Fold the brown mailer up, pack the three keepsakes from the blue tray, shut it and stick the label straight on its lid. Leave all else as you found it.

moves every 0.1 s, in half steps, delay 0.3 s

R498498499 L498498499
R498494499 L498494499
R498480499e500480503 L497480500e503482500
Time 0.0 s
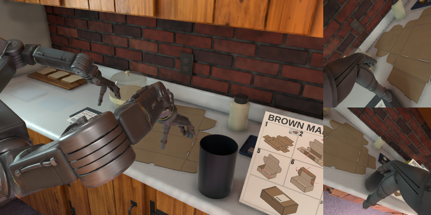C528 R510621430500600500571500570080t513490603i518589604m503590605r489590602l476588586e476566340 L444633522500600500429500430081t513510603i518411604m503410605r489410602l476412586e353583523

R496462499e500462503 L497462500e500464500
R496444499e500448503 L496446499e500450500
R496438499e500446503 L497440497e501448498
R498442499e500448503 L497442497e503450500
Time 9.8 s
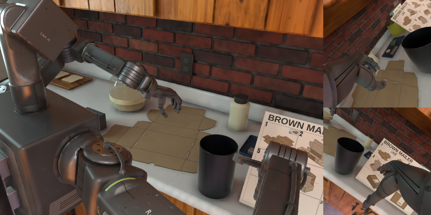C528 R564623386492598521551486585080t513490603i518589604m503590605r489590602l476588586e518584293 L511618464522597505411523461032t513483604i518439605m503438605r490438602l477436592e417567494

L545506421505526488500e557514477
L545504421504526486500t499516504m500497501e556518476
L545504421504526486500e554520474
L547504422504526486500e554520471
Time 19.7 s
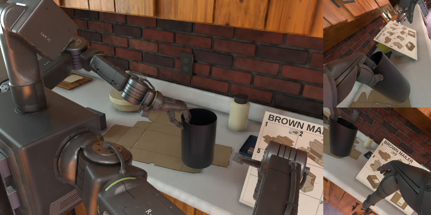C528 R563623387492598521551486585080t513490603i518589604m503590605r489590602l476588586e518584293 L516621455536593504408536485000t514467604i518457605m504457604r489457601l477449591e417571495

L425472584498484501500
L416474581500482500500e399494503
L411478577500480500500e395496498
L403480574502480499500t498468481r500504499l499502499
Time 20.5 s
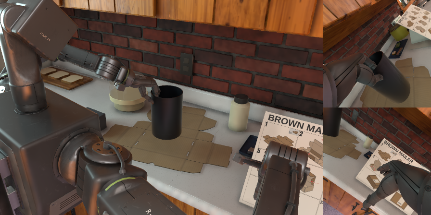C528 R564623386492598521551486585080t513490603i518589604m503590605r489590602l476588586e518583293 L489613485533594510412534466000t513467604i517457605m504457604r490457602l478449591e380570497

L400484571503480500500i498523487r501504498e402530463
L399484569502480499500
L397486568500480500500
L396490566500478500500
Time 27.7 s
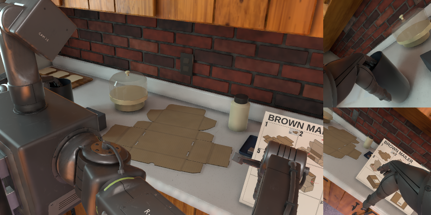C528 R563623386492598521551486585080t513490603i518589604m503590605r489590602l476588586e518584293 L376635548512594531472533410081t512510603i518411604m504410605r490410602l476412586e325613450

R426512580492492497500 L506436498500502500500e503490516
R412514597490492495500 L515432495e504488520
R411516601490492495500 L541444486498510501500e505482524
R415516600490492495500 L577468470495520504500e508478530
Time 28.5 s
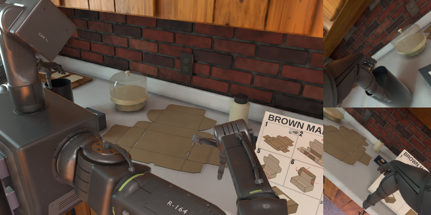C528 R542627412496599511544492589080t513490603i518589604m503590605r489590602l476588586e536590311 L388618543513595528462531413081t512510603i518411604m504410605r490410602l476412586e327607457

R510532621492496499500 L631518452488536508500e538452568
R520534623492496499500 L628532458488534510500
R524536625492496499500 L623548467485532513500
R527536625492496499500 L619566479483532517500
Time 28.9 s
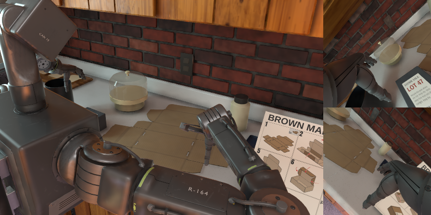C528 R539633433496600505541497591080t513490603i518589604m503590605r489590602l476588586e548598336 L412621534513597519442523422081t512510603i518411604m504410605r490410602l476412586e331600468

R528538624490496498500e495518634 L617580486480530520500
R528538624490496498500e485510632 L614588491479530521500
R528538621493496498500 L607590495480526520500e624462578
R527542617493496498500 L592590497483522517500e623486565
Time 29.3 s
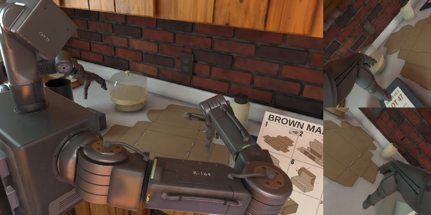C528 R543639455496600498538504592080t513490603i518589604m503590605r489590602l476588586e549603360 L434631530505600507426508433081t512510603i518411604m504410605r490410602l476412586e344587483

R528552605 L569586501489516512500
R529562594497498497500 L542580509495510507500
R528572581 L520578514
R529580573502500499500 L509576516
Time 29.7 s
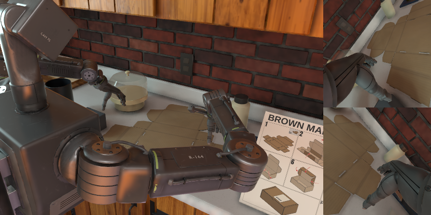C528 R548646475496600492536509593080t513490603i518589604m503590605r489590602l476588586e546604378 L449646529494600496418493443081t512510603i518411604m504410605r490410602l476412586e360582493

R524570556 L503562513
R516544531 L501536507
hold
L500498497
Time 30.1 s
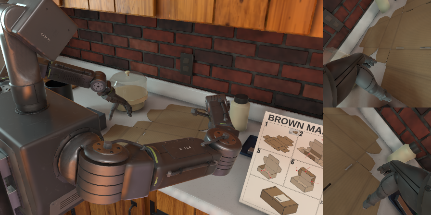C528 R552659490496599491535510593080t513490603i518589604m503590605r489590602l476588586e536608396 L453660532492600495416491446081t512510603i518411604m504410605r490410602l476412586e371585497

hold
R503498495
hold
hold
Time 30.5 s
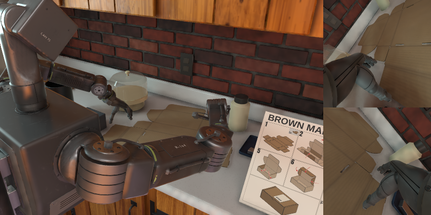C528 R553663493497600492536509593080t513490603i518589604m503590605r489590602l476588586e532610401 L453663532492600495416491446081t512510603i518411604m504410605r490410602l476412586e372587498

hold
hold
R502498493 L502496493
R503498492
L503498495
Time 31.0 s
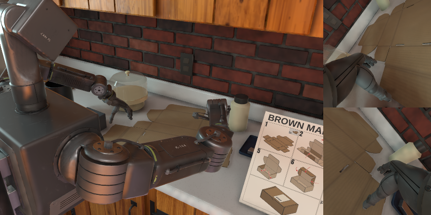C528 R554663493497600492536509593080t513490603i518589604m503590605r489590602l476588586e532610401 L453663533492600495416491446081t512510603i518411604m504410605r490410602l476412586e372587498

hold
hold
hold
hold
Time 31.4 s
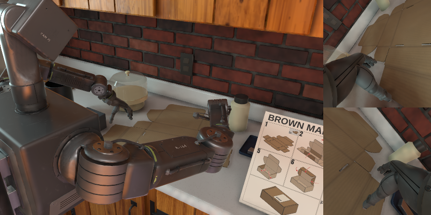C528 R554663492497600492536509593080t513490603i518589604m503590605r489590602l476588586e532610401 L454663532492600495417491446081t512510603i518411604m504410605r490410602l476412586e373587498

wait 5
R499514496 L499512496
R499528496 L499526496
R498536494 L499534496
R498532494 L499534493
R495524488 L498524489
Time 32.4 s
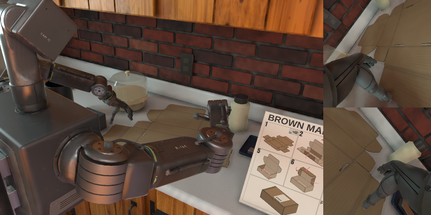C528 R554665492497600492536509593080t513490603i518589604m503590605r489590602l476588586e532611401 L454665532492600495416491446081t512510603i518411604m504410605r490410602l476412586e373588498

R493516480 L496516483
R491508463500502500500e524504466 L497506476e501498502
R488506447500506500500m500497501 L502504472m500502501
R488506434498510501500m500495502 L508504472
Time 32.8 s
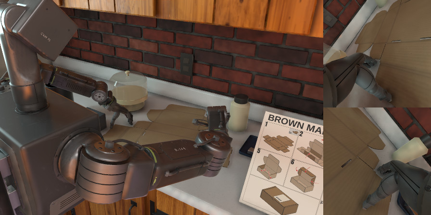C528 R553669491497600492536508593080t513490603i518589604m503593604r489590602l476588586e532613400 L453669531493600496416491446081t512510603i518411604m503409604r490410602l476412586e374590498

R485504428498512501500m500494502 L512502471m501505502
R484504424497512503500m500493502 L512504471m502505502
R484504424497512503500m500491502 L512504471m503505502
R484504424497512503500 L512504471m503505501
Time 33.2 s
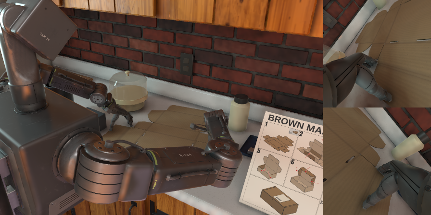C528 R551670482497600494540507591080t513490603i518590604m504595604r489590602l476588586e538614388 L454670527493600496417492445081t512511603i518410604m501408604r490410602l476412586e373589498

R484506424497512503500m500492501 L513504470
R486506422m499492501 L515504468m503505501
R486506422e517494437 L514504467
R484506424 L515504466
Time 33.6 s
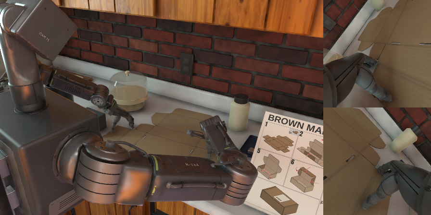C528 R548670469497600494547506588080t513490603i518590604m504591605r489590602l476588586e543615376 L456670523493600496417493445081t512511603i518410604m503410605r490410602l476412586e374590498

R484504424 L514504467
R484506424m500494502 L516504467m502503502
R484506424 L515504468
R484506429 L513504470
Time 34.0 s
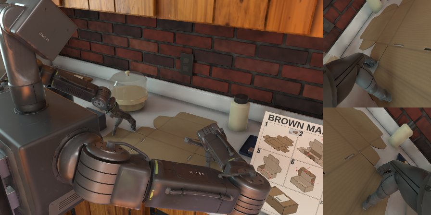C528 R546670457497600494548506587080t513490603i518590604m503589605r489590602l476588586e546614364 L459670518493600496417492445081t512510603i518410604m503411605r490410602l476412586e375590499

R486506438 L512506474m502502501
R488506450 L512506477m502502501
R491506460 L509506479e514496504
R491506465i500498500 L507506481m502501500
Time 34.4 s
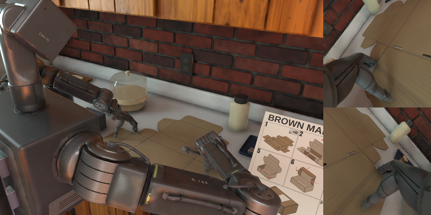C528 R543670445497600495548506588080t513489603i518590604m504590605r489590602l476588586e547613353 L461669513493600496417493445081t512510603i518410604m503411606r490410602l476412586e377591499

R494506468 L507506483
R495506476
hold
Ri500500501 Lm502501501
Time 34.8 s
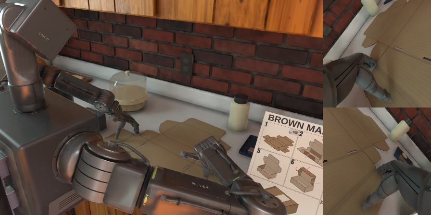C528 R542669439497600494548507587080t513489603i518589604m504590605r489590602l476588586e547612347 L463669511494600496417493445081t512510603i518410604m503411605r490410602l476412586e379590499

Rm499493501 L499504496i500501500
Lm502500501
hold
hold
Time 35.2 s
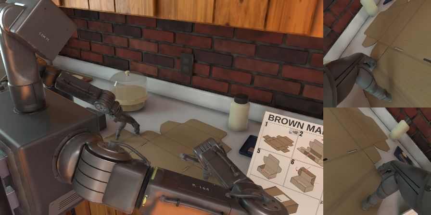C528 R541669438497600494548507587080t513489603i518589604m504590605r489590602l476588586e547612346 L463669510493600496417493445081t512510603i517410604m504411605r490410602l476412586e379590499

hold
Rm499495502 Lm501500500
hold
Rm499496501 Lm500500501
hold
Ri499499500
Ri499498500m500497501
hold
Ri500498500 Lm500501500
Ri500497501
